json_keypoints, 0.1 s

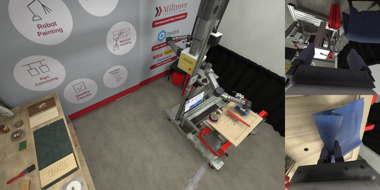R -4 -864 21, 33 -3 -95, 94 -6 33, 13. L 420 326 189, 0 -34 -94, 100 0 0, 94. Base. Camera -1594 -784 1428, 43 49 -76, 76 -65 1
{"right": {"points": [-43.4, -861.1, 134.6, -19.7, -863.3, 15.9, 11.1, -865.2, 26.5]}, "left": {"points": [419.8, 367.8, 301.6, 476.7, 326.3, 189.0, 362.9, 326.7, 188.9]}, "base": [0.0, 0.0, 0.000]}

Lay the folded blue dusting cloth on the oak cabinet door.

{"right": {"points": [-64.5, -859.6, 112.5, -30.2, -861.8, -3.2, -5.7, -863.3, 7.1]}, "left": {"points": [420.1, 367.7, 301.6, 477.0, 326.2, 189.0, 363.1, 326.5, 188.9]}}
